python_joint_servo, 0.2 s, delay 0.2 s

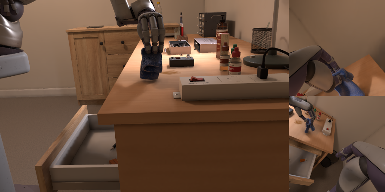R joints -44 37 108 -58 20 55, 477 137 960, 0 0 -100, 80 60 0, 106, tips 16 -12 136, 28 115 137, 5 116 138, -18 116 134. L joints 49 39 105 -86 -56 21, 547 502 835, 53 -24 -81, -75 32 -58, 2, tips 18 -48 134, 24 -67 139, 6 -66 139, -12 -59 134. Camera 1140 126 942, -81 48 -32, 52 85 -5
right.servo_j([-0.771, 0.650, 1.884, -1.013, 0.344, 0.955])
right.gripper.move(0.106)
right.move_thumb(0.016, -0.012, 0.136)
right.move_index(0.028, 0.115, 0.137)
right.move_middle(0.005, 0.116, 0.138)
right.move_ring(-0.018, 0.116, 0.134)
left.servo_j([0.853, 0.674, 1.832, -1.500, -0.980, 0.363])
left.gripper.move(0.002)
left.move_thumb(0.018, -0.048, 0.134)
left.move_index(0.024, -0.067, 0.139)
left.move_middle(0.006, -0.066, 0.139)
left.move_ring(-0.012, -0.059, 0.134)

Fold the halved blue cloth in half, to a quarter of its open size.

left.servo_j([0.912, 0.758, 1.831, -1.454, -1.175, 0.250])
left.gripper.move(0.000)
left.move_thumb(0.020, -0.072, 0.123)
left.move_index(0.022, -0.045, 0.130)
left.move_middle(0.005, -0.053, 0.133)
left.move_ring(-0.013, -0.058, 0.134)
